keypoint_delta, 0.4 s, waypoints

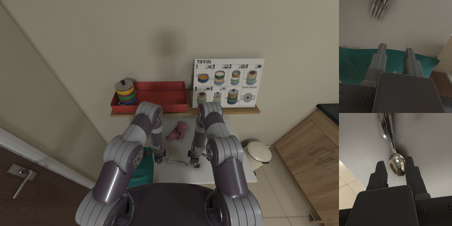R 164 884 342, 0 100 0, 24 0 97, 30. L -70 861 341, -1 100 -1, 6 -1 -100, 29. Base. Head 0 48. Camera 960, 0 74 67, 100 0 0

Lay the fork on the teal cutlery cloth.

R500500500 L588537525484501504516500500 B500500500
